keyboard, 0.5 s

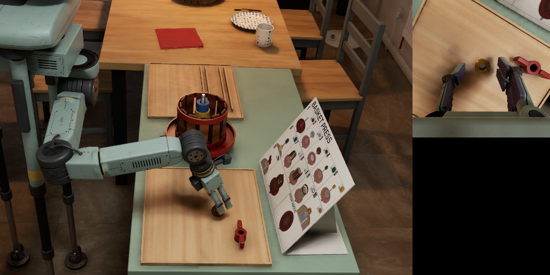R 108 1120 1229, 33 92 21, 54 0 -84, 66. Base. Camera 1187, 4 59 81, 100 -7 0

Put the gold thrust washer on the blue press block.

> d4 f27 s1 x40
